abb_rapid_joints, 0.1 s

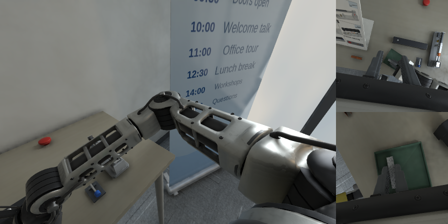R joints 84 7 -106 97 -105 41 14, 376 151 777, 8 55 -83, 99 -14 0, 12. L joints 128 51 -86 120 -80 103 82, 389 201 1095, 46 11 -88, 23 -97 0, 36. Torso joints 311. Base. Camera 110 -56 1207, 67 -53 -52, -62 -78 0
T_ROB_R: MoveAbsJ [84.3,7.2,-105.8,96.5,-105.4,40.9,13.6], vmax, fine, tool0;
T_ROB_R: g_MoveTo 12.3;
T_ROB_L: MoveAbsJ [128.2,51.1,-86.2,120.5,-80.5,102.6,81.6], vmax, fine, tool0;
T_ROB_L: g_MoveTo 36.2;
Set_torso [311.4];
Set_base [0.0,0.0,0.0];

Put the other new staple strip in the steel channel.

T_ROB_R: MoveAbsJ [85.4,7.5,-104.9,97.4,-104.3,41.9,13.7], vmax, fine, tool0;
T_ROB_R: g_MoveTo 7.3;
Set_base [0.1,0.0,0.0];
